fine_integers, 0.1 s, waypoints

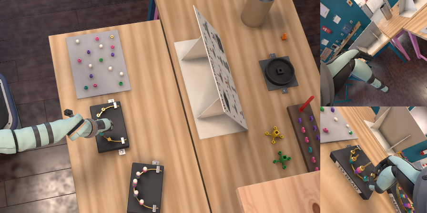R 527 -535 69, 0 0 -100, 100 7 0, 4, tips 14 26 90, 15 49 92, 6 37 59. L 513 225 315, 0 0 -100, -100 0 0, 81, tips 13 10 103, 18 -89 104, 3 -90 105. Base. Camera 340 -1145 1874, 21 32 -92, 93 -34 9
52660,-53508,6879,-21388,-23000,-18,392,1450,2617,9034,1521,4882,9169,556,3657,5941,51311,22504,31454,22210,-22206,-37,8060,1280,1034,10331,1778,-8904,10425,344,-8953,10525,0,0,0

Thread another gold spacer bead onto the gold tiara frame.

52638,-53517,5247,-21409,-23000,36,178,1477,2723,9048,1519,4751,9131,548,3653,5987,51306,22538,31448,22211,-22205,-17,8060,1279,1034,10331,1778,-8904,10425,344,-8954,10525,0,1,0
